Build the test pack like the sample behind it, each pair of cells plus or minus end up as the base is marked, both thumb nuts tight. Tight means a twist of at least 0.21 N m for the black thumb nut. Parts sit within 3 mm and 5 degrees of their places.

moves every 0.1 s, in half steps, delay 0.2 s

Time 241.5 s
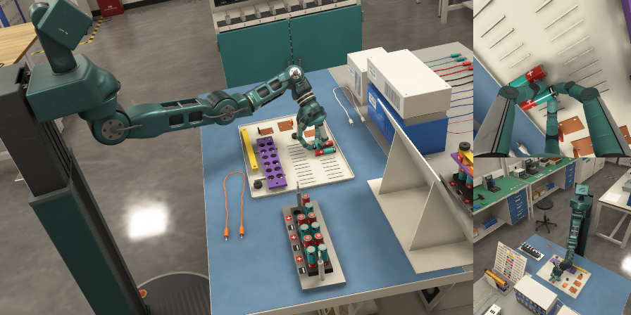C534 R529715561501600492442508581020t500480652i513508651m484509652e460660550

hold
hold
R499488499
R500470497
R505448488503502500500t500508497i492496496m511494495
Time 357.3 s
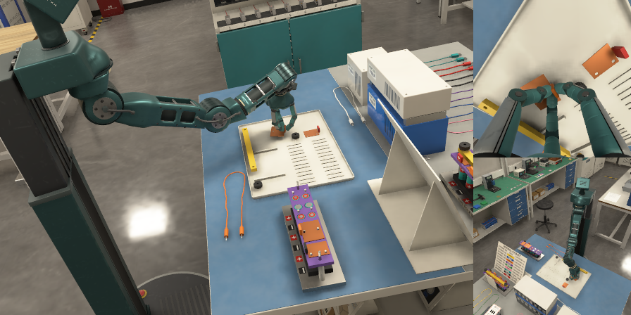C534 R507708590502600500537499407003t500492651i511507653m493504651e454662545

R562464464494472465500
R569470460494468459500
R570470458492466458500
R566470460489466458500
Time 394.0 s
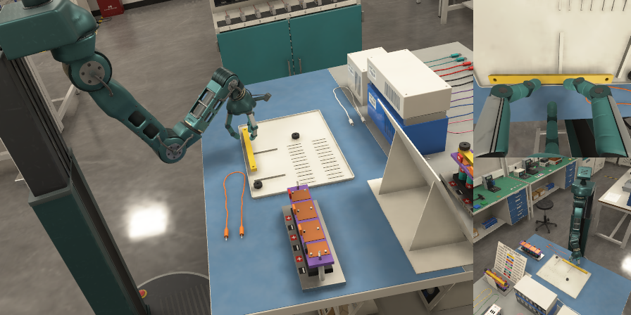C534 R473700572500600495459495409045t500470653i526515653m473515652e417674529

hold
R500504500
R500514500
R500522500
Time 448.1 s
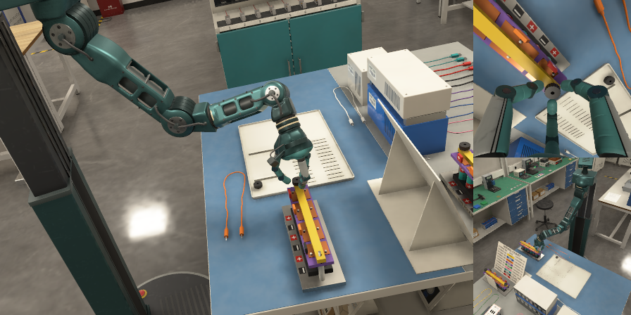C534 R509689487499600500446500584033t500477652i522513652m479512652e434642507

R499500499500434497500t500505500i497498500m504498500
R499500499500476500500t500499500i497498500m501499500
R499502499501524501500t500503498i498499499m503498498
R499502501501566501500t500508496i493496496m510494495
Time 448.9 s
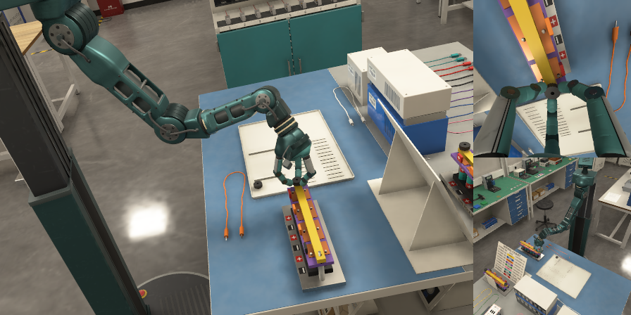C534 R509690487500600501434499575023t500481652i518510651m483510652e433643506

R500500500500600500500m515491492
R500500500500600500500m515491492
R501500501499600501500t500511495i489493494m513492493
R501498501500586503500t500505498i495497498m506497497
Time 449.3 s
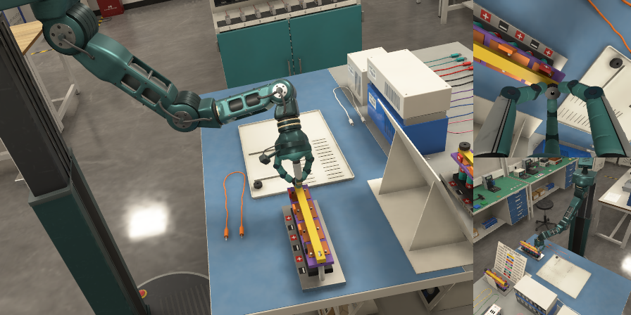C534 R509690487501600501510499599022t500482652i517510651m483510652e446632508

R500498500501568501500t500499500i501500500m499500500
R500500500500524500500t500499500
R500500500500474500500t500499500i501501500m499501500
R501500501500434500500t500498500i501501500m498501500
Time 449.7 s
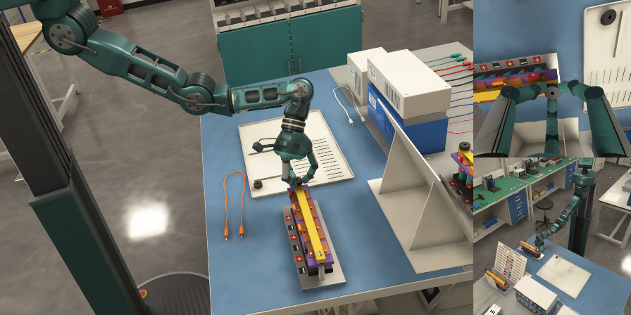C534 R509690487500600500562500579025t500480652i519511652m482510652e454623506

R501500501501412499500t500497500i503502500m497502500
R500500500500400500500t500497500
R499500499499400499500t500497500i501501500m498501500
R499500499499400499500
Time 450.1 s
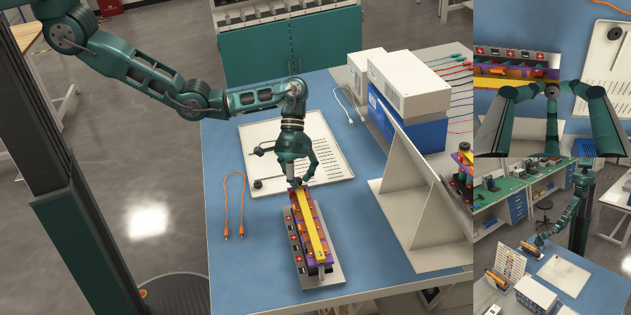C534 R509690487500600501517499599031t500477652i521512652m480512652e445633508

R499500499500400500500t500502500i500500501m501500500
R499500499500400500500t500505500i497498501m504498500
R500500500501400499500t500505500
R499500499500414497500t500505500i496497500m504498500
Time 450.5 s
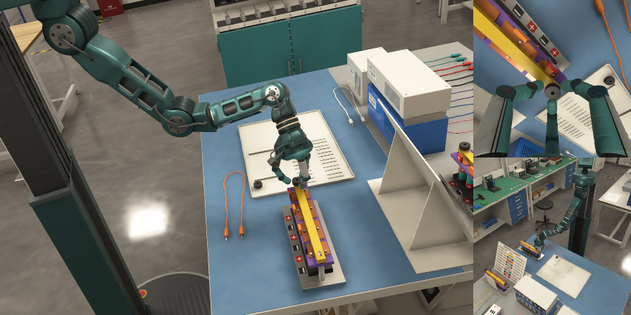C534 R509690487499600500454499589033t500475653i522513652m479512652e436640507

R499500499499432499500t500505500i495497500m504498500
R500500500499458499500t500502499i498499499m502499499
Rt500506497i492495496m508495496
Rt500509495i488493493m513493493
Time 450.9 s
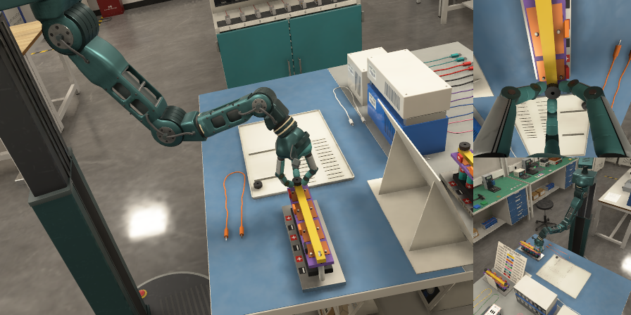C534 R509689487500600500409500542025t500481653i519511653m482511653e429645504

Rm512493494
R499500499501502501500
R499500499501518501500i489494495
R500500500500542500500
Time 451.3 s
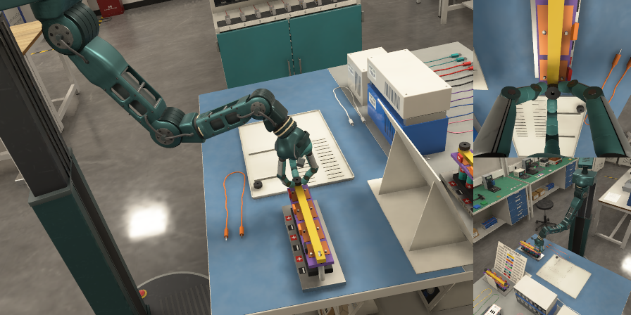C534 R509690487500600500408500539023t500482652i518510652m483510652e429645504

R499500501500568500500
R499500501500588500500
R500500500499598501500t500509496i488494494m512493494
R500500500499600501500t500510495i487493493m514492493
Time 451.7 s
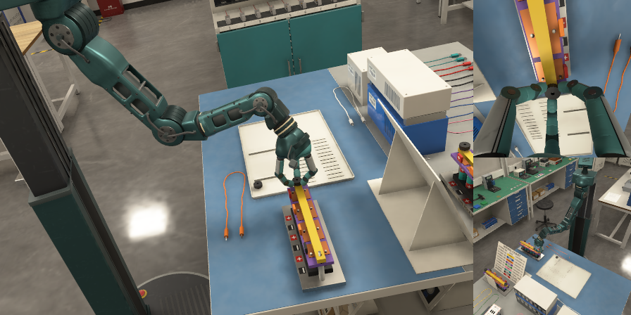C534 R509690487500600501428500569023t500481652i517510652m483510652e433643506

R500500500500602500500t500512495i485492493m515491492
R501500501500602500500i485492492m516491491
R501500501500600500500i485492492
R501500501501600501500t500510495i487493493m513492493
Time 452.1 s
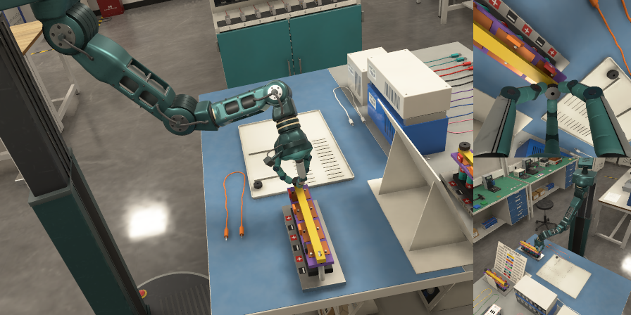C534 R509690487501600500492500600022t500482652i517510652m483510652e443635508

R501498501501586501500t500504498i494497498m506497498
R501498501500566500500t500499500i501500500m499500500
R501498501500524500500t500499500m499501500
R500500500501476501500t500499500i501501500m498501500
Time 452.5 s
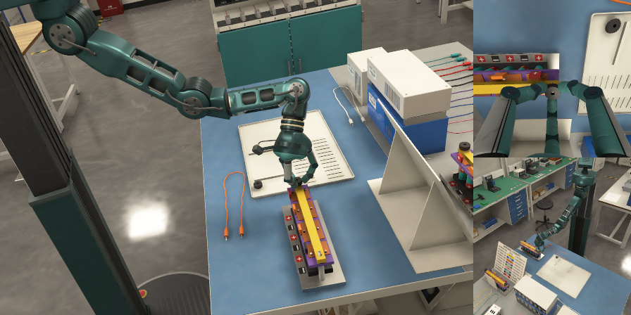C534 R509690487500600500555500584023t500481652i518510652m483510652e454624506

R500500500500434500500t500499500i501501500m498501500
R501500501500412500500t500497500i503502500m497502500
R499500501500402500500t500497499i503502499
R500500500500400500500t500497500i502501500
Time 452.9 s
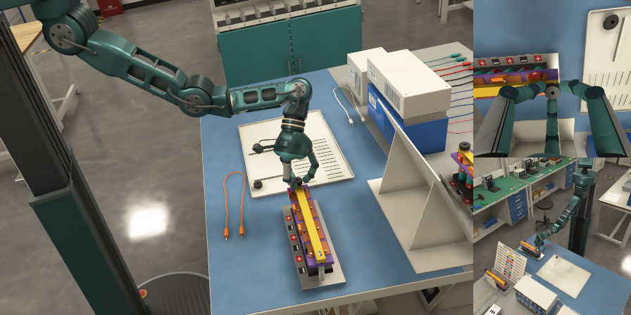C534 R509690487500600500542500591028t500479652i520511653m481511652e451627507

R499502499500398500500t500498500m499501500
R499500499500398497500t500500501m501500501
R499500499500400497500t500504500i496498500m503498500
R499500499500402500500t500505500m504498500
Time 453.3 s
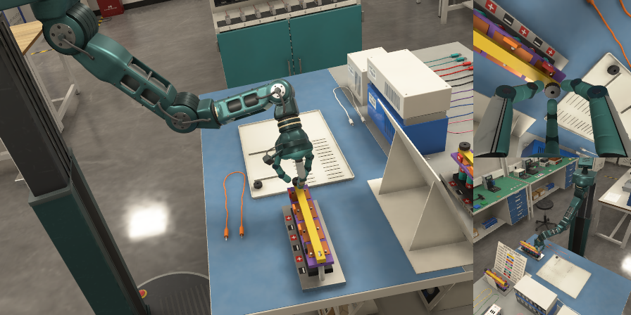C534 R509690487499600501471499596034t500476652i522513652m479512652e439638508

R500500500500414500500t500505500i496498500m505497500
R500500500499432499500t500505500i496498500
R499500499499478499500t500499500i498499500m499500500
R499502499500526500500t500504498i494496497m506497497
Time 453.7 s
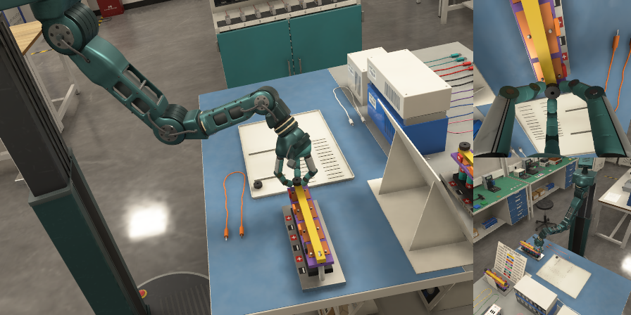C534 R509689487499600500417499555026t500480653i519511652m482511653e431644505

R500502500501566501500t500509495i488493494m513493493
R500502500501588501500t500510495m514492493
R500500500500598500500
R500500500500600500500t500510496i488493494m514492493
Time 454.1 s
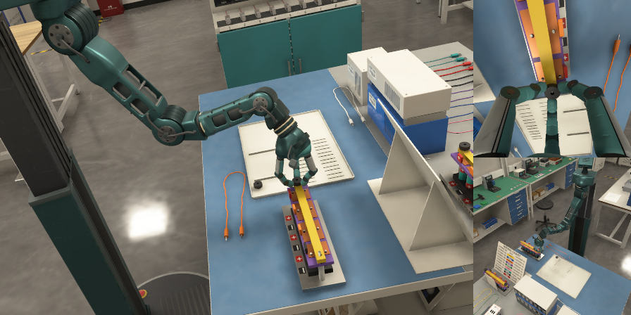C534 R509690487499600501428499569023t500481652i517510652m483510652e433643506

R501500501500602500500t500511495i486492493m515491492
R501500501499602501500t500512495i485492492m516490491
R501500501499600501500
R501500501500598500500t500510496i488493494m514492493
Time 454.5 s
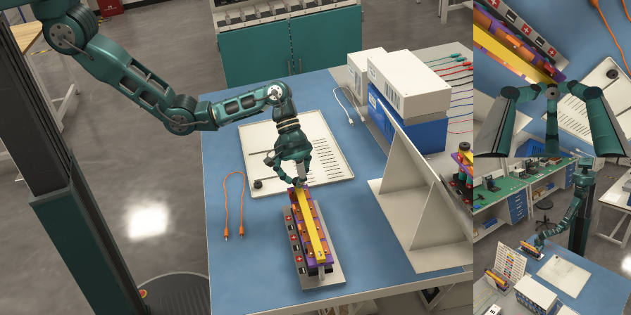C534 R509690487500600501492499600022t500482652i517510652m483510652e443635508

R500498500500586500500t500504499i495497498m506497498
R500498500500568500500t500499500i501500500m499500500
R501500499501524501500
R503500500501476501500t500498500i501501500m499501500
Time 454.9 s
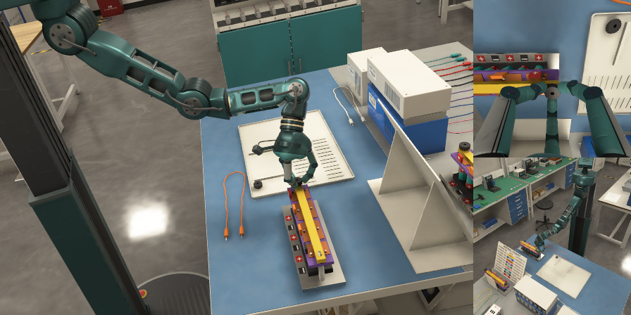C534 R509690487501600500555500584023t500481652i517510652m483510652e453624506

R501500501500434500500i501501500m498501500
R500500503500412500500t500497500i502501500m497502500
R499500501500402500500t500497499i502501499
R499500499500400500500m498501500
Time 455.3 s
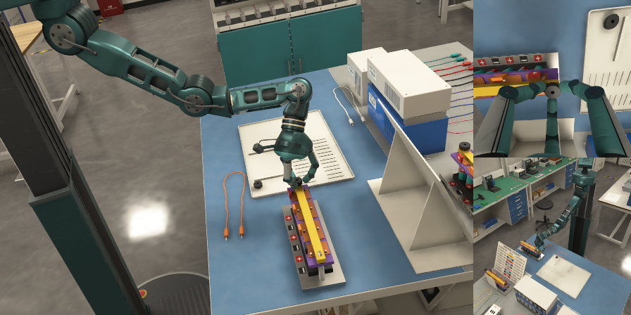C534 R509690487500600500534500594028t500478652i520511652m481511652e448630508

R499502499500398500500t500498500i501501500m498501500
R499500499500398497500t500500501i500500501m501499500
R499500499500400497500t500503501i497498501m504498500
R499500499500402500500t500504500
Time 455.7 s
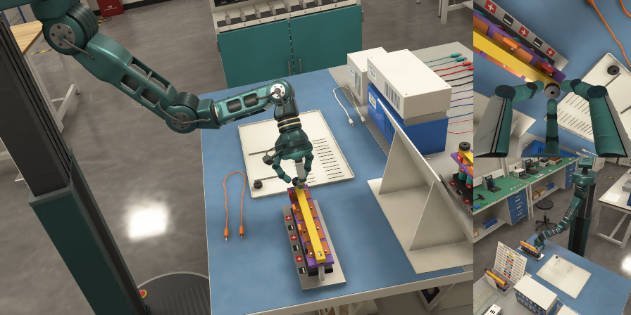C534 R509690487499600501462499593034t500475652i522512652m478512652e436640507

R500500500500414500500t500505500i496497500m504498500
R500500500499432499500t500505500i495497500m504498500
R499500499500458497500t500505500i499500500m499500500
Rt500503498i494496497m505497497
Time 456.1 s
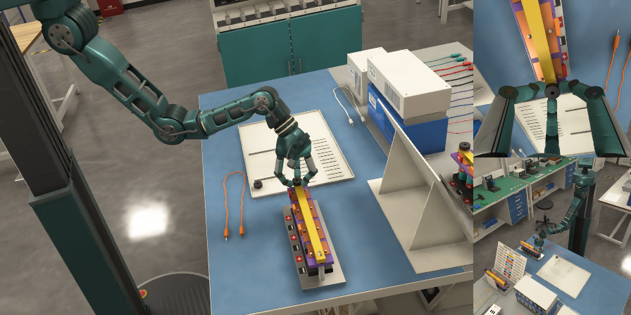C534 R509690487499600500414499550026t500480653i519511653m482510653e430644505

Rt500508495i488493493m512493493
R500502500t500512493i482490490m518490490
Rt500509496i488493494m513493494
R500498500500502500500t500507497i489494495m511494495
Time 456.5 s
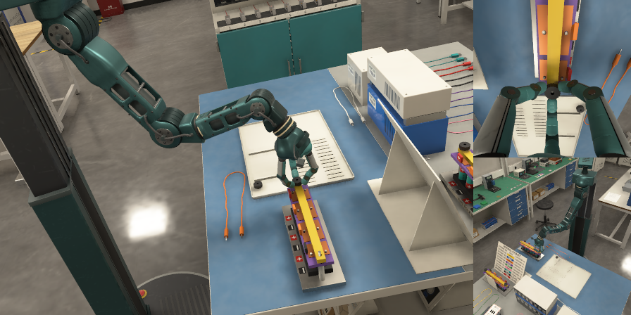C534 R509690487500600500408500539023t500481652i517510652m483510652e429645504

R500498500500518500500
R500500500500542500500
R500500500500568503500
R500500500500588503500
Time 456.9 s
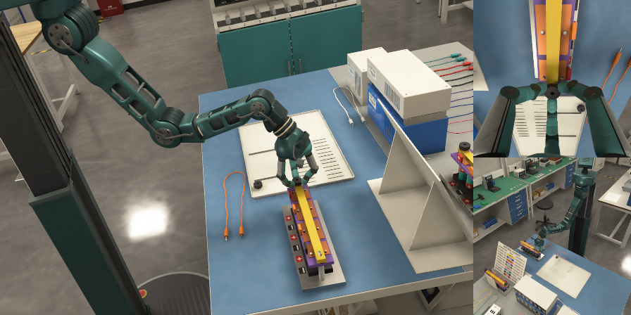C534 R509690487500600500410500543023t500481652i517510652m483510652e429645504

R500500500500598500500t500508496i488494494m512493494
R500500500500602500500t500510496i486493493m514492493
R500500500500602500500t500511495i484492492m516491492
R501500501499600501500i484491492
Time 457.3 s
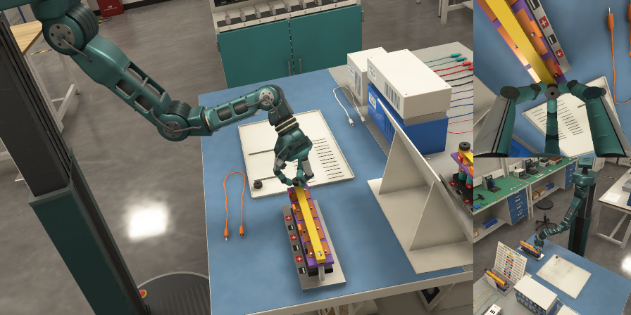C534 R509690487500600501457499590023t500481652i517510652m483510652e437640507

R501500501499600501500
R501500501500600500500t500510496i486493493m514492493
R500498500500586500500t500504499i494497498m506497498
R500498500500566500500t500499500i501500500m499500500
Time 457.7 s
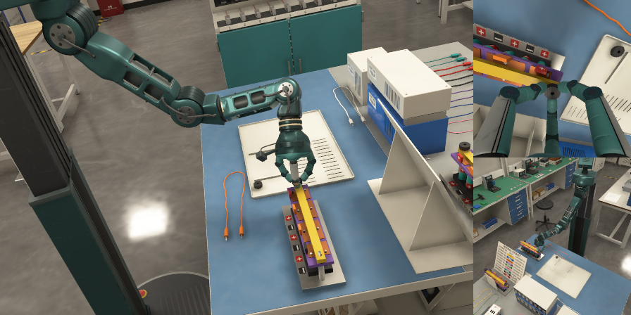C534 R509690487500600500519500598022t500481652i517510652m483510652e447632508

R501500499500522500500
R503500500501476501500t500498499i501501499m499501499
R501500501501436501500t500498500i501501500m498501500
R499500501501412499500t500497500i502501500m497502500
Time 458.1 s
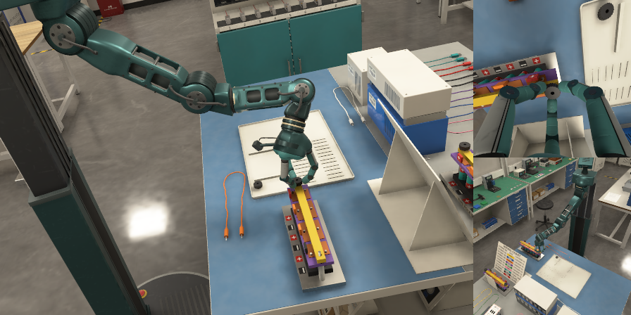C534 R509690486500600500558500582026t500480652i519511653m482510652e453624506

R499500501500400497500i502501500
R500500500499398499500t500498500i502501500
R499500499500398500500t500498500m498501500
R499500499500400500500t500500501i498499500m500500501
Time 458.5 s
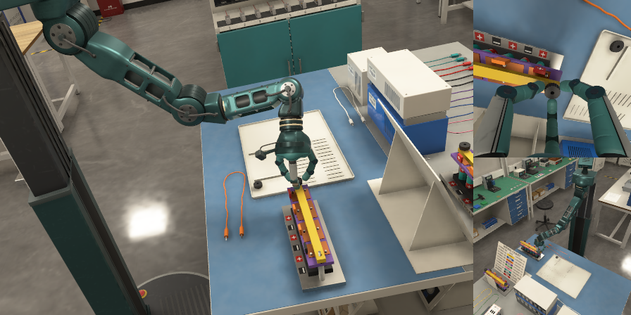C534 R509690487500600501498499600032t500476652i521512652m479512652e442636508

R499500499499400499500t500504501i496497500m503498501
R499502499499400499500
R499500499499414499500t500506500i495497500m505497500
R500500500501434499500t500506500i498499500m505497500
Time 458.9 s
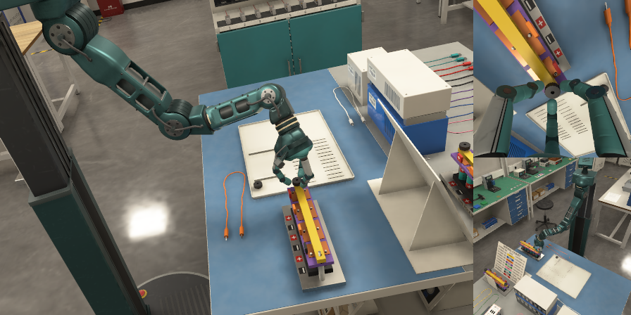C534 R509690487500600500432499573029t500478653i519511653m480512653e432643506

R500500500501478499500t500502499i497499499m503498499
R500502500500526500500t500507496i491495495m508495495
R500502500500564500500t500511494i485491492m515492492
R500500500500588500500t500510496i488493494m512493494
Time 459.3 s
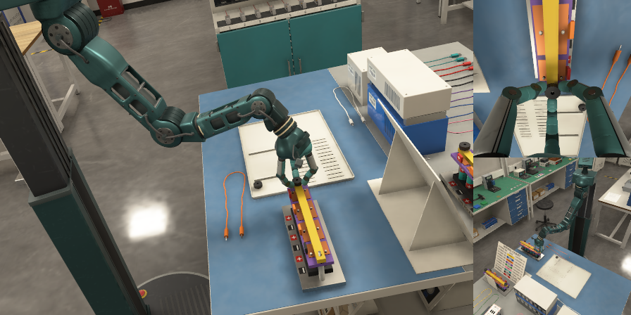C534 R509690487500600500411500545025t500480654i518511653m482510654e429645505

R500500500500598500500t500510496i487493494m512493494
R500500500499600501500t500511495i486492493m514492493
R500498500500602503500t500512494i484491491m515491491
R501498501501602501500t500513494m516491491
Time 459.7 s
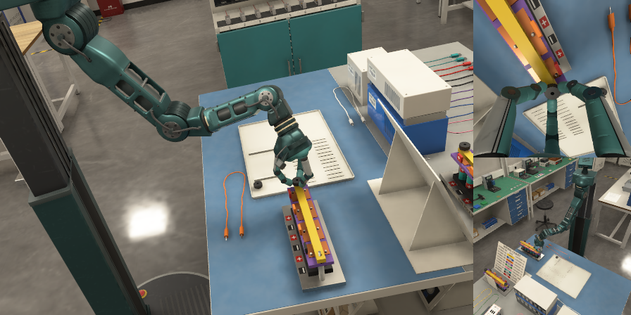C534 R509690487501600501456500590022t500481652i517510652m483510652e437640508

R501500501500602500500i484491491
R501498501499600501500t500511495i486492493m514492493
R500498500499586501500t500505498i494497497m506497497
R501498499500566500500t500499500i501500500m499500500
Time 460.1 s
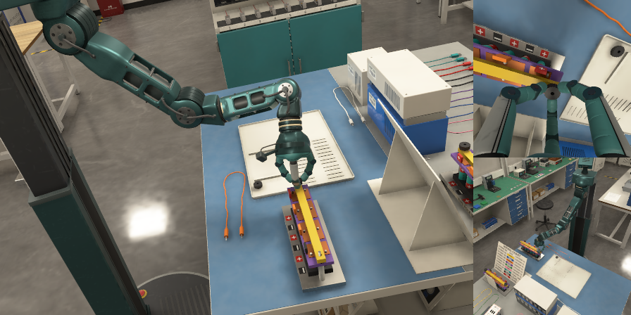C534 R509690487501600500528500596022t500481652i517510652m483510652e450629507

R501498499500524500500t500499500
R500498500501476501500t500498500i501501500m499501500
R501500501503434500500t500498500i501501500m498501500
R501500501501412499500t500495500i503502500m496502500
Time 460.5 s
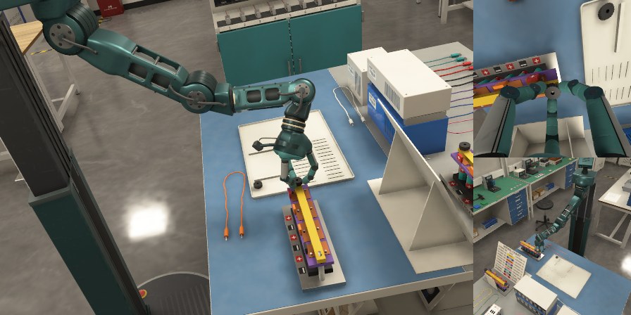C534 R509690486500600499560500580026t500480653i519511653m482510652e454623506

R499500501499402499500i504502500
R497500500499400499500i502501500
R499502499500398500500
R499502499500400500500t500502500i498499500m501499500
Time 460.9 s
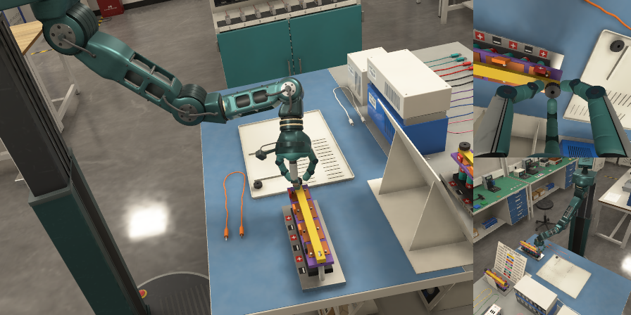C534 R509690487500600500499500600034t500475653i522513653m479512652e442636508

R499500499499400499500t500505500i495497500m504498500
R499500499499400499500t500505500
R500500500499414499500t500505500i495497500m504498500
R500500500500432500500t500505500i495497500m504498500
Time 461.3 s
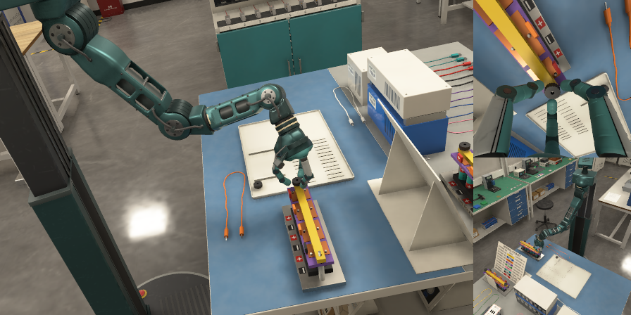C534 R509690487500600500432500573029t500478653i520511653m480511652e432643506

R500500500501458499500t500501500i498499499m501500500
Rt500505497i492496496m506497497
Rt500510495i486492492m512493493
R501500499500500500500t500512494i484491491m515491492
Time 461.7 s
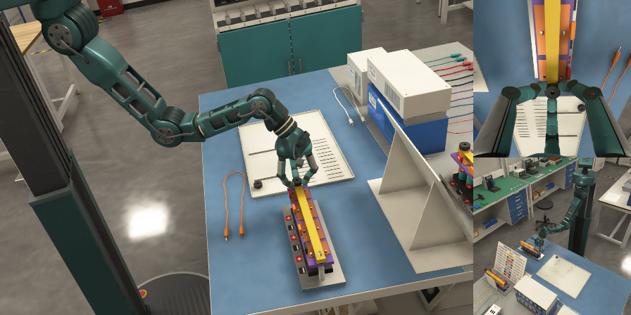C534 R509690487500600500408500539025t500480653i518510653m482511653e429645504

Rt500509496i488493494m511494495
R500498500500502500500m511494495
R500498500500518500500
R500500500500542500500
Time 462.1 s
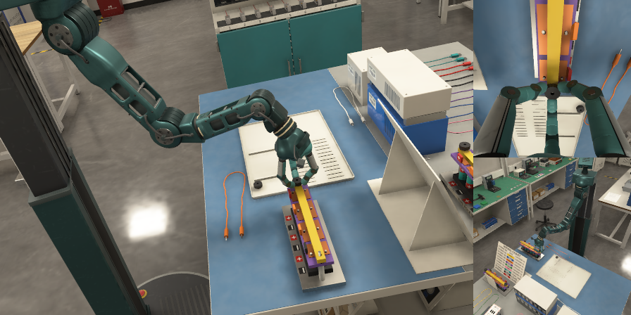C534 R509690487500600500408500539023t500481652i517510652m483510652e429645504

R500500500500568500500
R500500500501588501500
R500500500500598503500t500509496i487493494m512493494
R500500500499600501500t500510496i486492493m514492493
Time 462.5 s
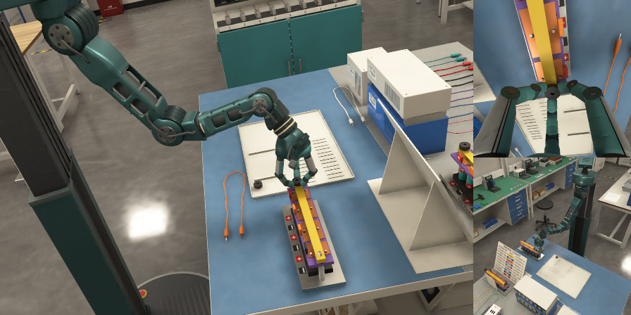C534 R509690487500600501428500569023t500481652i517510652m483510652e433643506

R501500501499600501500t500512495i484491492m515491492
R501500501500602500500t500512494i483490491m516491491
R501500501500602500500
R501498501500600500500t500510495i486492492m513493493
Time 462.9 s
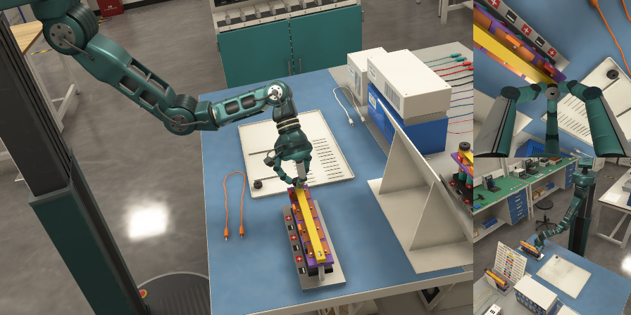C534 R509690487500600501492499600022t500481652i517510652m483510652e443635508

R500498500500586500500t500504498i494497497m506497497
R500498500500566500500t500499500i501500500m499500500
R500498500501522501500t500499500
R500500500501476501500t500499500i501501500m499501500
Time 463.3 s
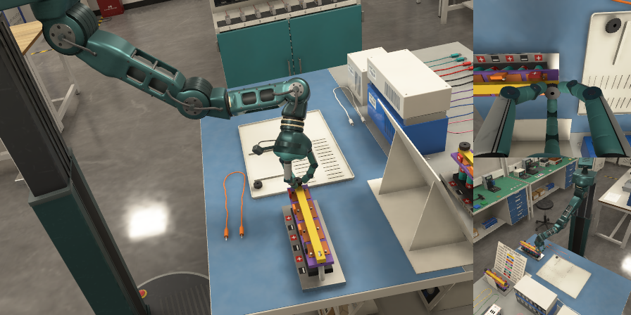C534 R509690487501600500555500583023t500481652i518510652m483510652e454624506

R501500501500436500500t500498500i502501500m498501500
R501500501500412500500t500496500i504502500m496502500
R500500500500400500500t500495500
R499500499500398500500t500497500
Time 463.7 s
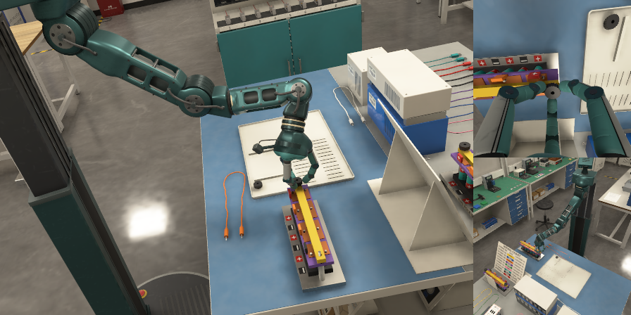C534 R509690487500600500542500591028t500478652i520511653m481511652e451627507

R497500500500400500500
R499500499500400497500t500501500i498499499m501500500
R499502499500398497500t500505500i495497499m504498500
R499502499500400500500i495497500
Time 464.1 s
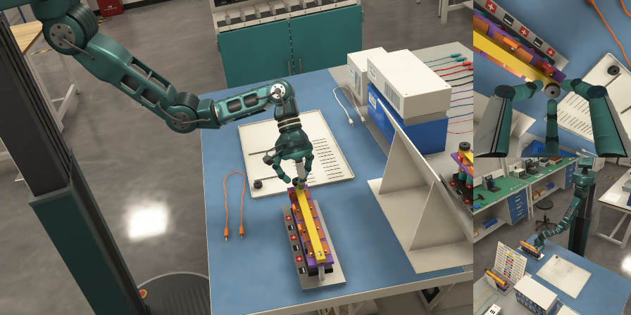C534 R509690487499600501463499593035t500474652i523513653m478513652e436640507

R500500500500414500500t500505500m504498500
R500498500500434497500t500505500i496498500m504498500
R500500500500478497500t500505500i499500500m500500501
R499502499500526500500t500503498i493496497m505497498
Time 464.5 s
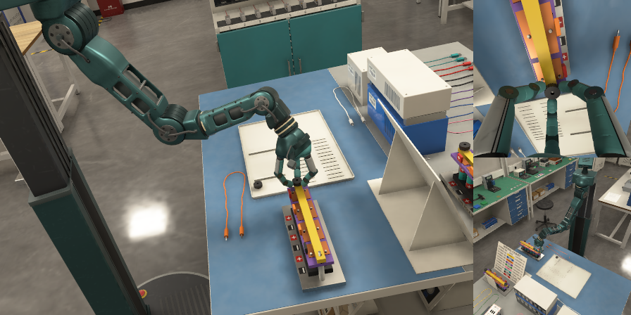C534 R509690487499600500417499555026t500479652i519511653m481511652e431644505

R500502500501564501500t500507496i488493494m511494494
R499502501501588501500t500508495i487493493m513493493
R500500500499600501500i488493494
R500500500499602501500t500510496i487493493m513493493
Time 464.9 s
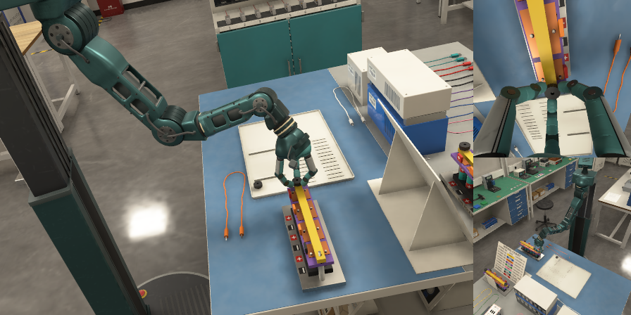C534 R509690487500600501428499569023t500481652i517510652m483510652e433643506

R501498501500600500500t500511495i485492492m515492492
R501498501500600500500i484491492m516491492
R501498501499600501500
R501498501499600501500t500510496i487493493m513493493
